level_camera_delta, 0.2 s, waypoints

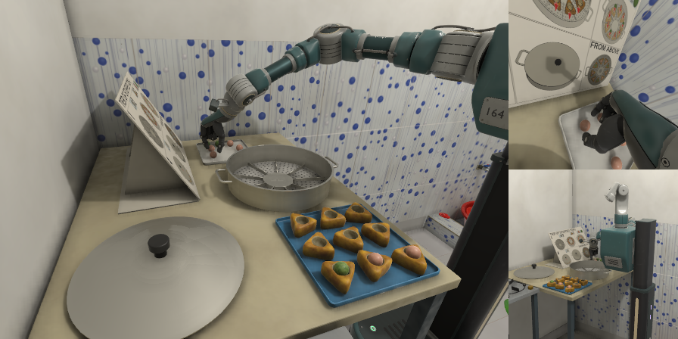R -127 351 864, 0 100 0, -84 0 55, 21, tips 15 21 124, 15 72 125, 7 43 74, -9 40 66, -21 39 60. Base. Camera 1194, 1 45 89, 100 -3 0

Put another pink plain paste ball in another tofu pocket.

R500510500500500500494t500505500i500496500m500500499r500500500l500500500 B500500500
